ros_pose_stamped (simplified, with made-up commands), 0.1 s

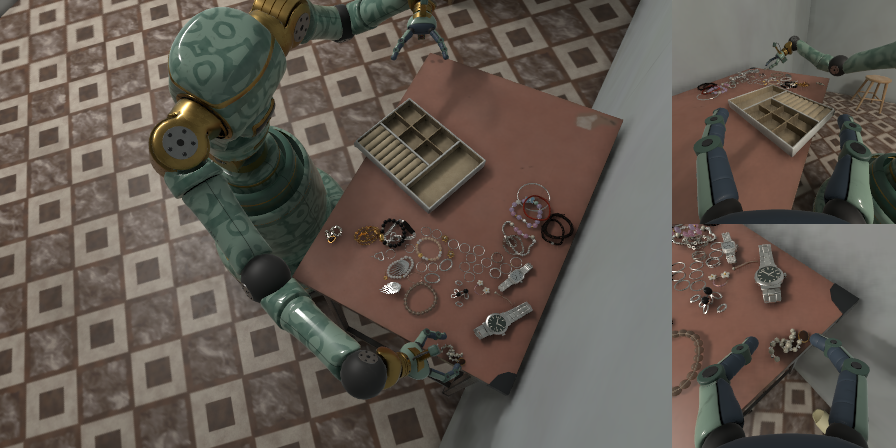R 639 -232 22, 55 61 -57, 76 -65 5, 41, tips 0 -26 96, 0 26 97. L 354 237 104, 39 -92 -7, -92 -39 -4, 83, tips 0 50 96, 0 -49 97. Camera 607 -375 822, -28 29 -91, 86 50 -11
right_pose: {position: {x: 0.6394, y: -0.2317, z: 0.0224}, orientation: {x: -0.799, y: -0.382, z: -0.431, w: 0.175}}
right_gripper: {position: 0.0411}
right_thumb: {thumb_x: 0.0000, thumb_y: -0.0261, thumb_z: 0.0965}
right_index: {index_x: 0.0000, index_y: 0.0259, index_z: 0.0967}
left_pose: {position: {x: 0.3540, y: 0.2370, z: 0.1042}, orientation: {x: 0.603, y: -0.415, z: 0.576, w: 0.364}}
left_gripper: {position: 0.0832}
left_thumb: {thumb_x: 0.0000, thumb_y: 0.0497, thumb_z: 0.0964}
left_index: {index_x: 0.0000, index_y: -0.0494, index_z: 0.0967}

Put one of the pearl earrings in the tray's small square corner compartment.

right_pose: {position: {x: 0.6408, y: -0.2317, z: 0.0104}, orientation: {x: -0.798, y: -0.384, z: -0.430, w: 0.174}}
right_gripper: {position: 0.0416}
right_thumb: {thumb_x: 0.0000, thumb_y: -0.0263, thumb_z: 0.0965}
right_index: {index_x: 0.0000, index_y: 0.0262, index_z: 0.0967}
left_pose: {position: {x: 0.3540, y: 0.2370, z: 0.1039}, orientation: {x: 0.603, y: -0.415, z: 0.576, w: 0.364}}
